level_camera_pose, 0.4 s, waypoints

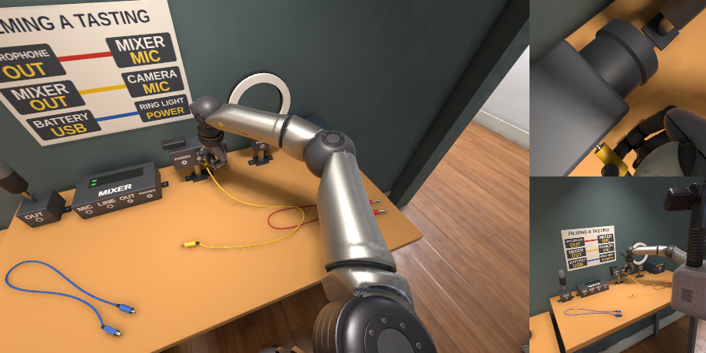R -182 459 488, -65 75 -11, 70 65 30, 1, tips 16 29 89, 16 47 91, 6 38 53, -9 36 47. Base. Head -38 46. Camera 549, 0 72 70, 100 0 0
R455615372435575489570565530001t500500500i500500500m500500500r500500500 B500500500 E500500

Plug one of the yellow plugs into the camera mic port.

R454615373435575489570565530000t502517491i504483487 E501500
